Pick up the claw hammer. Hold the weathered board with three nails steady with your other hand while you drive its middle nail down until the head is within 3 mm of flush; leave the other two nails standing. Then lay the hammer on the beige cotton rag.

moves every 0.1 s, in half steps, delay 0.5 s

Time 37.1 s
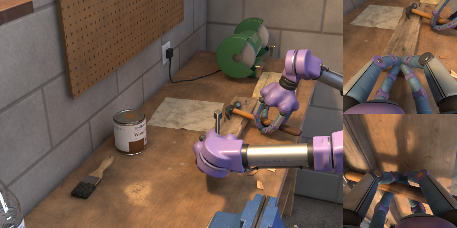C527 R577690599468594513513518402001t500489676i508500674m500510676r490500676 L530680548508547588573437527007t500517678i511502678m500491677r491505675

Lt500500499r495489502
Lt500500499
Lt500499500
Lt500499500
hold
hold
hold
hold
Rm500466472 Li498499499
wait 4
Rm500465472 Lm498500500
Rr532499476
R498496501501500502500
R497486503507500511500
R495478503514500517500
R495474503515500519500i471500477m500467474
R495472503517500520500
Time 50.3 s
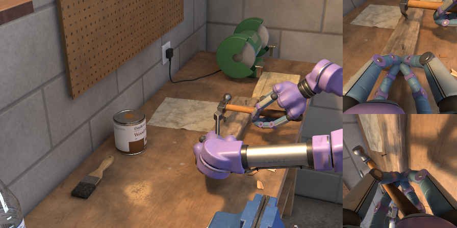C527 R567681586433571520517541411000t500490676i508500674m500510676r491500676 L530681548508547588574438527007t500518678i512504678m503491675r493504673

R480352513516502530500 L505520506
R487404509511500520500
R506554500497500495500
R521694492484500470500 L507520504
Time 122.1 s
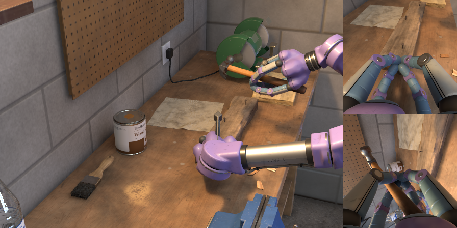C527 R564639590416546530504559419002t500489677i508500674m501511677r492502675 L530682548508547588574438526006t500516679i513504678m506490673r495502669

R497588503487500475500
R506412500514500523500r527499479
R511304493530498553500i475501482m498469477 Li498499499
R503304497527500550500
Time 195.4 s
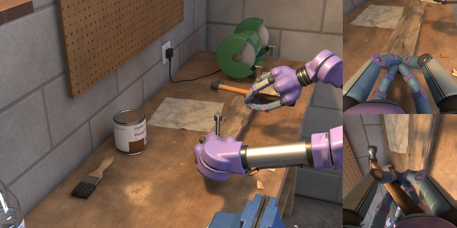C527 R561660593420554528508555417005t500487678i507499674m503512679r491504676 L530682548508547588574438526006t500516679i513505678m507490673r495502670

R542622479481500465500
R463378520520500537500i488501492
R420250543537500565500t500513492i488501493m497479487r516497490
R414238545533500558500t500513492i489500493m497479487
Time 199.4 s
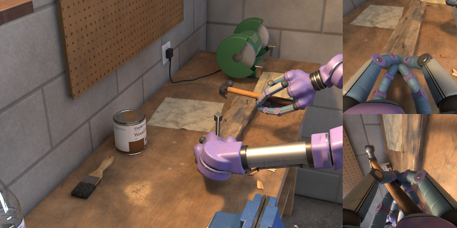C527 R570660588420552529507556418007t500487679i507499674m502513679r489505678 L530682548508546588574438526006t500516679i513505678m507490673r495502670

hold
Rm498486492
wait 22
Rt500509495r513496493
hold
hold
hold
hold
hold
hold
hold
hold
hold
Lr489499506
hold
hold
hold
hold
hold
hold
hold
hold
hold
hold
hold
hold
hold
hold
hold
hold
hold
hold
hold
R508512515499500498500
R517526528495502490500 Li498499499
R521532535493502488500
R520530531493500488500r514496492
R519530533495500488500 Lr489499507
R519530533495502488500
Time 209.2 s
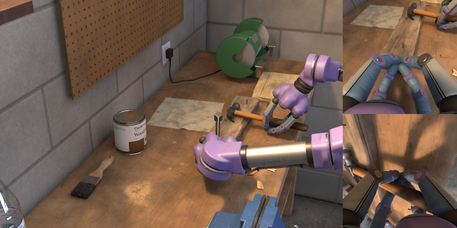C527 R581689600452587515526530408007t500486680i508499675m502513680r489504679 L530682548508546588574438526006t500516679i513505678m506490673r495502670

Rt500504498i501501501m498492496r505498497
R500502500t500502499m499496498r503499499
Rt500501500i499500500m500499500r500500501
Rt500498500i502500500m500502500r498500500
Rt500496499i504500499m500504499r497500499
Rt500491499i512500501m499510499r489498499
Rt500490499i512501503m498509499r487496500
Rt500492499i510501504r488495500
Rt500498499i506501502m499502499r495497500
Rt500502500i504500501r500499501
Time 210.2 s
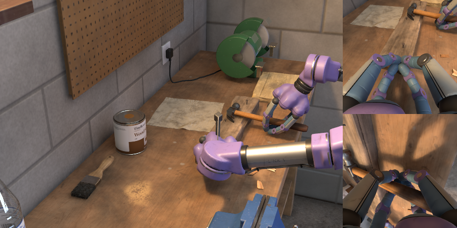C527 R581689600453587515526530408011t500485680i508499676m502515681r487505680 L530682548508546588574438526006t500516679i513505678m506490673r495502670

hold
R495502503r502500500
R491504503499500498500m499500500
R488504505
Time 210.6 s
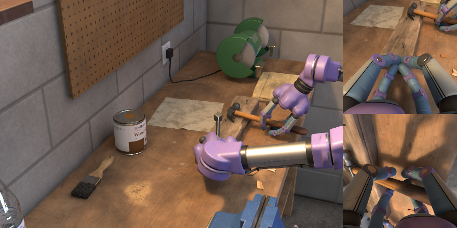C527 R581689600452587515526530408030t500474679i520500678m501523679r476501678 L530682548508546588574438526006t500516679i513505678m506490673r495502670

R486506506499500498500
R486506506499500498500
R486504504499500498500
R491504503499500498500
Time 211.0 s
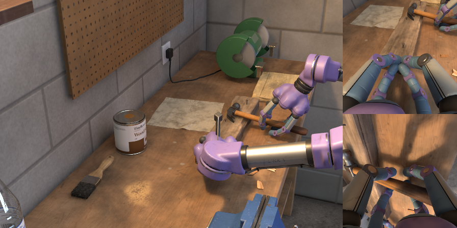C527 R581689600452587515526530408028t500476679i523500679m501523679r475500679 L530682548508546588574438526006t500516679i513505678m506490673r495502670

hold
R498502501
Ri502500501
hold
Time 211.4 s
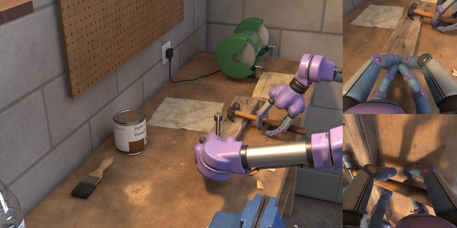C527 R579690601454588514527529408028t500476679i523500679m500523679r476500679 L530682548508547588574438526006t500516679i513505678m506491673r495502670

hold
hold
Rt500505500i497500501m500496500r505500500
R498502499
Rt500505500i496500501m500496500r505500500
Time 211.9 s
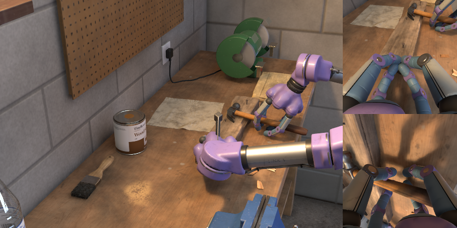C527 R577691602455588514527528408028t500476679i523500678m500523679r476500679 L530682548508546588574438526006t500516679i513505678m506491673r495502670

Rt500505500i496500500m500495500r505500500
Rt500505500i495500500m500495500r505500500
Rt500500499i495500500m500495500r505500500
Rt500498500i495500500m500495500r505500500
Rt500505498i494500497m500494497r506500497
Rt500516493i482500488m500482488r518500488
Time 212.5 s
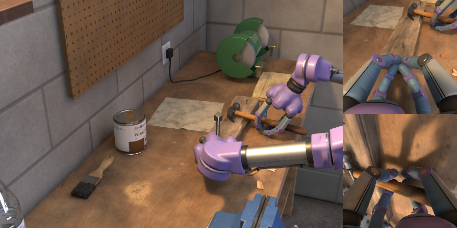C527 R577691602455588514527528408019t500481679i519500679m500520679r481500679 L530682548508546588574438526006t500516679i513505678m506491673r495502670

Rt500524485i471500477m500471477r530500477
Rt500522485i471501477m500471477r530500477
Rt500521486i471501478m500471478
Rt500522485i470500476m500469476r531500476
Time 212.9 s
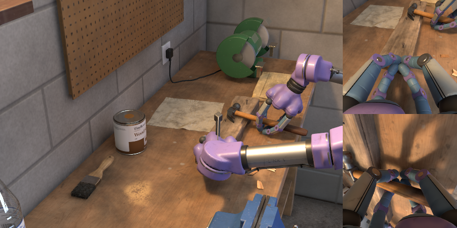C527 R577691602455588513527528408012t500482679i513500679m500514679r486500679 L530682548508546588574438526006t500516679i513505678m506491673r495502670

Rt500523484i469500475m500469475r531500475
hold
hold
Rr531500476
hold
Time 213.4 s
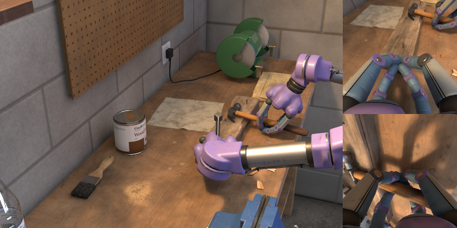C527 R577691602455588513527528408001t500489676i509500675m500510675r490500676 L530682548508546588574438526006t500516679i513505678m506491673r495502670

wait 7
Rr530501477
hold
R498494501503500505500t499523484
R496484501507500512500t499523484
R496478501510500515500t499523484
R496478501510500515500t499523484
R494480500509500517500t499522484
R494478500509500517500t499522484
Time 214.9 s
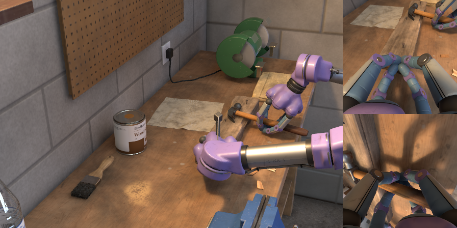C527 R577691602455588514527528408001t500490676i509500675m500510675r491500675 L530682548508546588574438526006t500516679i513505678m506491673r495502670

R496472499504500514500t499522484i470500476
R499462498502500509500t499523484
R497456495502500509500t500522484r531499475
R494454492503500511500
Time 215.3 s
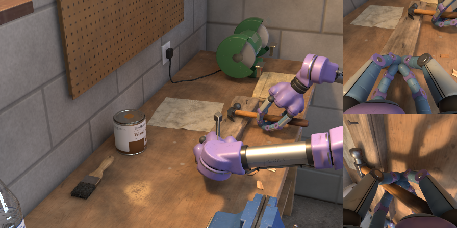C527 R576687602448584518525535410000t500490676i509500675m500510675r491500675 L530682548508546588574438526006t500516679i513505678m506491673r495502670

R491456483504500514500m500469476
R485456473505498518500
R481460465509498519500
R481464465511500520500
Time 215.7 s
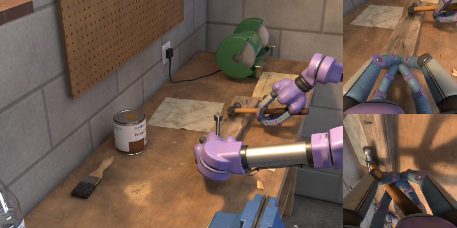C527 R575681602440577522520541411001t500490676i509500675m500510675r491501675 L530682548508546588574438526006t500516679i513505678m506491673r495502670

R480466463511500520500
R479466465511498520500
R482468468509500519500
R491480483
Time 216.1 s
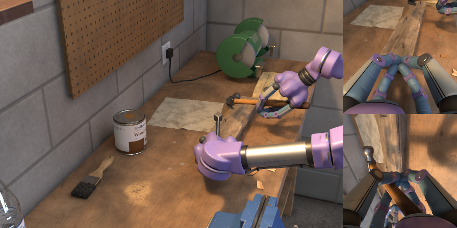C527 R573673599434572522518543412001t500490676i509500675m500510675r491501675 L530682548508546588574438526006t500516679i513505678m506491673r495502670

R497492495
hold
hold
hold
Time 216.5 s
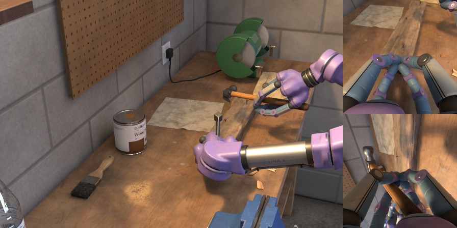C527 R568664591425561526513551415000t500490676i509500675m500510675r491501675 L530682548508546588574438526006t500516679i513505678m506491673r495502670

hold
R500498500503498505500
hold
hold
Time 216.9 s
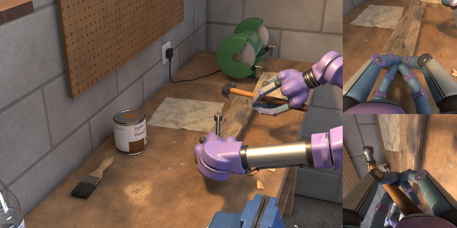C527 R567662588423557527510553416000t500490676i509500675m500510675r491501675 L530682548508546588574438526006t500516679i513505678m506491673r495502670

hold
hold
hold
hold
hold
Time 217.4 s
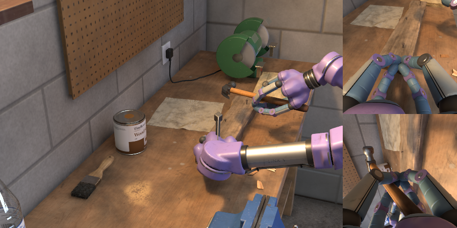C527 R567662588422556527510554416000t500490676i509500675m500510675r491501675 L530682548508546588574438526006t500516679i513505678m506491673r495502670

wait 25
R462428524507502512500
R424358546512502522500
R409328554515500525500
R459446527505500506500
R523604492491500483500
R565722469478500462500
R581774459464500437500
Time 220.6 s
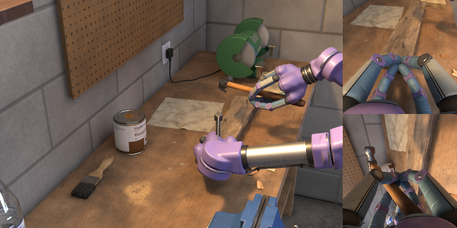C527 R561652591419552529506556417001t500490676i509500675m500510676r491501675 L530682548508547588574438526006t500516679i513505678m506491673r495502670

R565726465466500440500
R500500500500500500500
R443294531532498555500
R424228540536500561500
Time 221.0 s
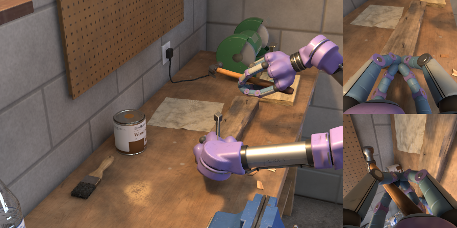C527 R557654594422556527509554416000t500490676i509500675m500510676r491500675 L530682548508547588574438526006t500516679i513505678m506491673r495502670

R428252539529500548500m500468475
R470398516513500520500i469500475
R529584486495500490500
R566716467479502465500
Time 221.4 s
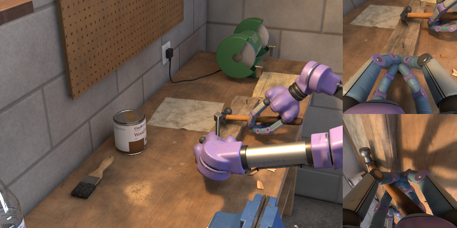C527 R564677591432570521517543411001t500490676i509500675m500510676r490502675 L530682548508546588574438526006t500516679i513505678m506491673r495502670

R579774459464502437500
R565726465466500440500m500469475
R500502500500498500500
R443296531532498555500
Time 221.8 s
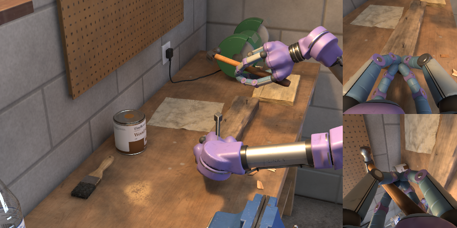C527 R554641596418549529506558419001t500490676i509500675m500510676r491500675 L530682548508546588574438526006t500516679i513505678m506491673r495502670

R424230540536500563500 Lr489498506
R428250539527502550500m500468475r532498475
R470396518511502520500
R529584488495500488500
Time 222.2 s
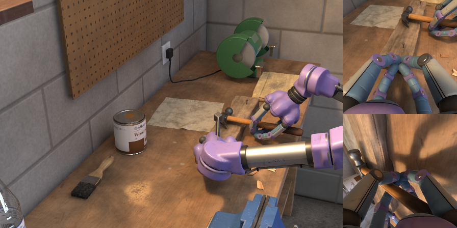C527 R568689589441579517522536409001t500490676i509500675m500510676r491500675 L530682548508546588574438526006t500516679i513505678m506491673r495502670

R566718467480500463500
R580776457464500437500
R565726463466500440500
R502502501500500500500
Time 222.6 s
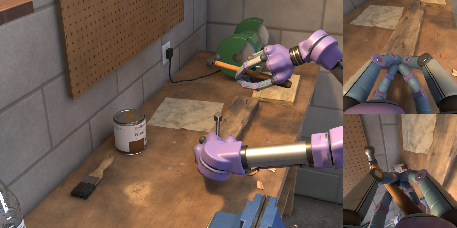C527 R552637597416546530504559419001t500490676i509500675m500510676r491501675 L530682548508546588574438526006t500516679i513505678m506491673r495502670

R442296533532500555500
R423230542536500563500
R428250539529500550500 Lr490498507
R470398516513500520500
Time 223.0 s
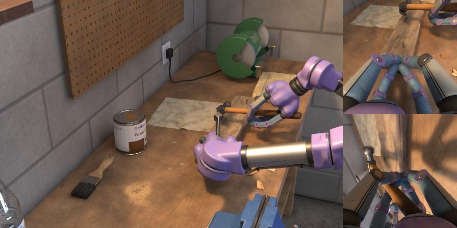C527 R566684589438576519521539410001t500490676i509500675m500510676r491501675 L530682548508546588574438526006t500516679i513505678m506491673r495502670

R529584486493500488500
R566718467478500462500
R579776459464500437500i470500476r531499476
R565724465466500440500
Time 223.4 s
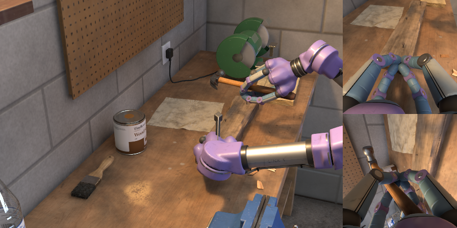C527 R555647595419552528507556418001t500490676i509500675m500510676r491501675 L530682548508546588574438526006t500516679i513505678m507491673r495502670

R500500500500500500500
R443296531532500555500m500469476
R424230540536500563500
R428250539529500550500
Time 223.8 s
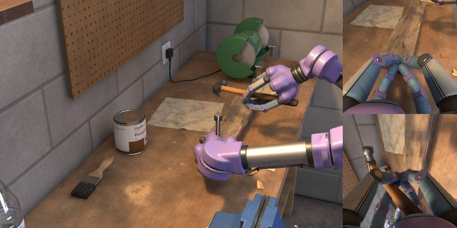C527 R562669592428565524515548413001t500490676i509500675m500510676r491501675 L530682548508547588574438526006t500516679i513505678m507491673r495502670

R470396518513500520500
R529584488495500490500
R566718467480502463500
R580776457464502437500t500522485
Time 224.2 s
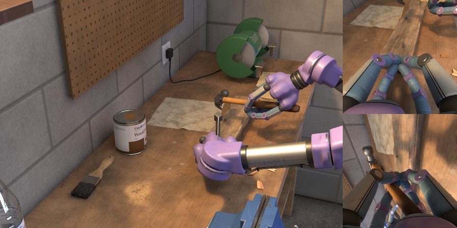C527 R559661593424560526512551415001t500490676i509500675m500510676r491501676 L530682548508546588574438526006t500516679i513505678m507490673r495502670

R563726464466500440500
R501500502500500500500
R443294531532498555500r530500476
R424228540536498563500t500521485i471500477m500470477r530499477
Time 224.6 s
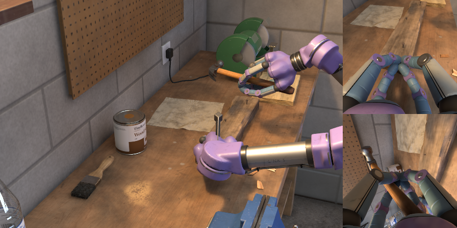C527 R558654594421556527509554417001t500490676i509500675m500510676r491501676 L530682548508547588574438526006t500516679i513505678m507491673r495502670

R425248540529500550500r530498477
R470396516513502520500i471500478r529498477
R529584486493502489500i472500478
R566716467477500464500t500521486m500471478r529499478
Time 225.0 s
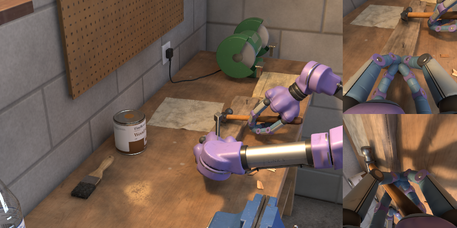C527 R564677591432571521517543412001t500490676i509500675m501511676r491502676 L530682548508546588574438526006t500516679i513505678m507490673r495502670

R579772459464500437500
R573734459464500437500t500520486r528499478
R537536480495500490500i472500479
R500344500527498543500r528499479
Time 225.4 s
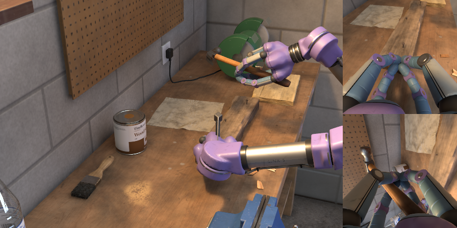C527 R554642596418549530505558419001t500490676i509500675m500510676r491501675 L530682548508546588574438526006t500516679i513505678m507491673r495502670

R488314505530500553500m500472479
R492396506518500530500i473500479r528498479
hold
R497496503
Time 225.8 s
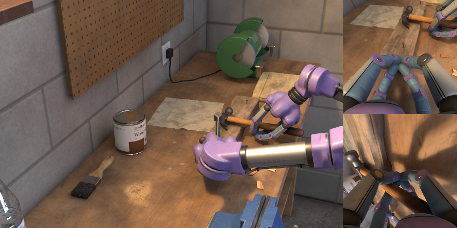C527 R569690588442580516522534409001t500490677i509500675m501510676r491501675 L530682548508547588574438526006t500516679i513505678m507491673r495502670

hold
hold
hold
R500498500
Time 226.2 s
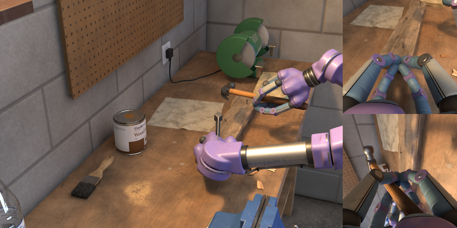C527 R568661589423559526511552416001t500490677i509500675m501511676r491502676 L530682548508546588574438526006t500516679i513505678m507491673r495502670

hold
hold
hold
hold
hold
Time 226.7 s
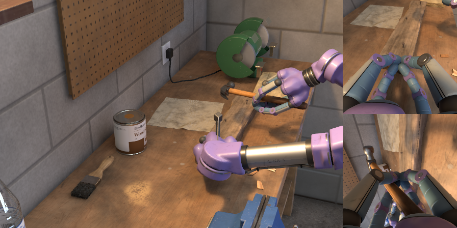C527 R567661589423559526511553416001t500490677i509500675m501511676r491502676 L530682548508546588574438526006t500516679i513505678m507491673r495502670

hold
Li497499498
hold
hold
hold
hold
Li497499499
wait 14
R455416526511500520500
R409332552519500535500
R419358549516500530500t500519487m499471479
R491526510500500500500
R549672477487500475500
R576758462470502447500
R581776457458502429500
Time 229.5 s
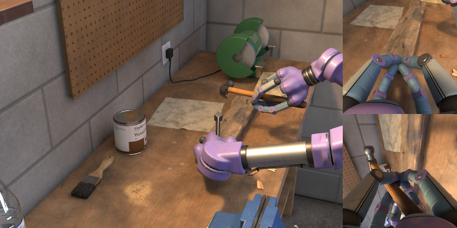C527 R564656591421555528509555417001t500490676i509500675m501511676r491502676 L530682548508546588574438526006t500516679i513505678m507490673r495502670

R530598484485500473500
R462356522524498540500
R426240539538498563500i473500480
R423236542532500555500
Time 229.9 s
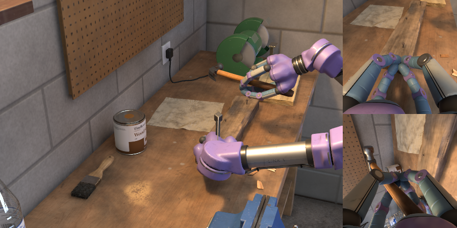C527 R559656594420554528508556417001t500490677i509500675m500511676r491502676 L530682548508547588574438526006t500516679i513505678m507491673r495502670

R450332527519502533500
R504512499501500502500r527497480
R552670474487500475500m500472479
R576758462470500447500r527498480 Li497498498
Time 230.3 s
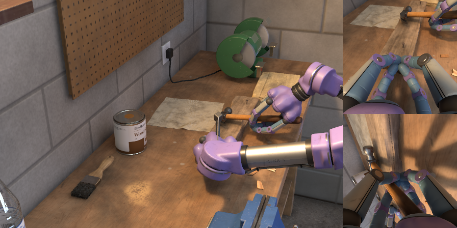C527 R564675591429567523515546413002t500490677i509500675m501511676r491502676 L530682548508546588574438526006t500516679i513505678m507491673r495502670

R580776457458500429500
R531600486483500472500
R462358522524500540500r527499480
R426240539538500563500 Lr490497506
